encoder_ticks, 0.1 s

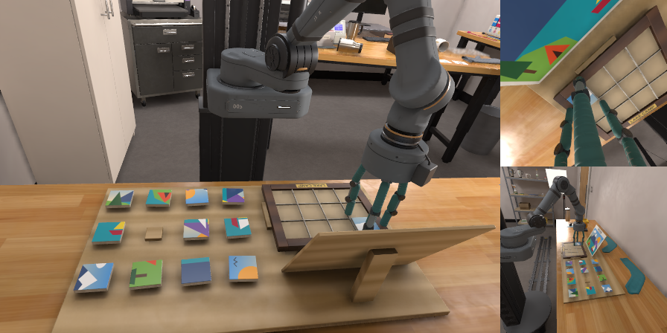R joints -37 16 33 114 -10 37 12, 505 220 42, 1 0 -100, 0 -100 0, 72. Torso joints 736. Base. Camera 931 -130 483, -81 16 -56, 14 99 8
1623,2228,2425,3348,1934,2474,2188,72,736,0,0,2048

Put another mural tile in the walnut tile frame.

1624,2227,2421,3347,1932,2479,2187,72,736,0,0,2048
